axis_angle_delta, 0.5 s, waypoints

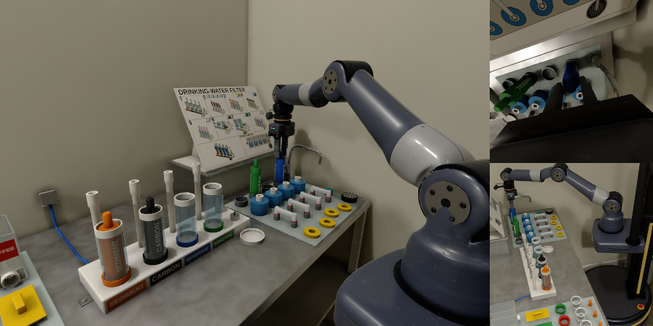R 706 -133 136, 0 0 -100, 29 -96 0, 34. Base. Camera -82 498 418, 82 -49 -31, -51 -86 1

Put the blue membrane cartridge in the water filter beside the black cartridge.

position: 0.0 -0.1 0.0; gripper: 0.0
base: 0.0 0.0 0.0
